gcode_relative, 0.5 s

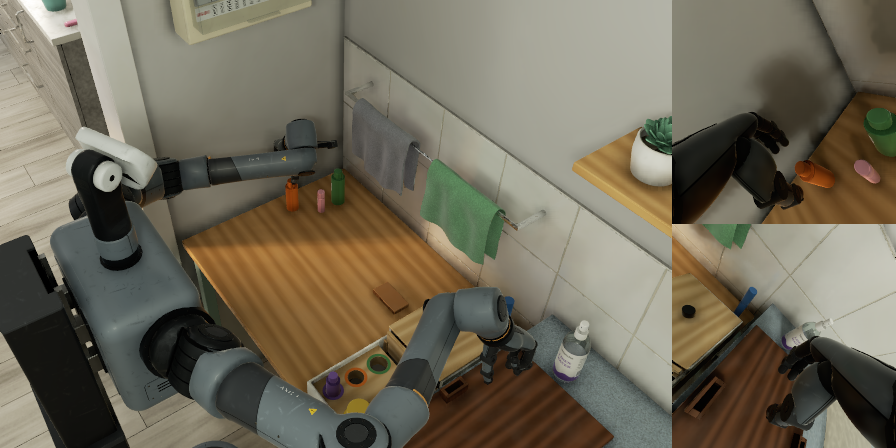R 581 -408 250, -17 -19 -97, 98 -4 -17, 47, tips 17 15 124, 26 78 125, 6 79 124, -13 40 66. L 617 432 142, -12 4 -99, -25 -97 -1, 59, tips 17 -9 124, 27 -85 125, 6 -84 125, -13 -40 66. Base. Camera -88 -843 1354, 40 59 -70, 83 -56 0

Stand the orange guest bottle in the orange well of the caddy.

T1 G91 G1 X0.0 Y0.0 Z0.0 A0.0 B0.0 C0.0 S47.2
T2 G91 G1 X3.2 Y-0.3 Z-30.2 A0.0 B0.0 C0.0 S59.2
